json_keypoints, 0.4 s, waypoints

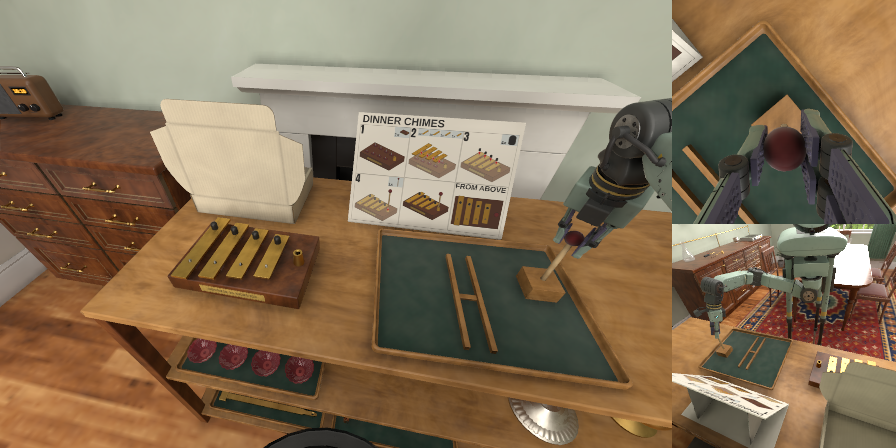R 564 -510 159, 16 -23 -96, -83 -55 0, 25. Base. Camera 240 -11 531, 75 -10 -65, -13 -99 0
{"arm": {"points": [544.8, -482.0, 273.9, 582.4, -497.6, 158.8, 544.6, -522.5, 158.7]}, "base": [0.0, 0.0, 0.000]}

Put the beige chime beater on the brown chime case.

{"arm": {"points": [545.8, -480.5, 326.5, 579.9, -498.4, 211.3, 549.3, -518.7, 211.3]}, "base": [-0.1, -0.1, 0.000]}
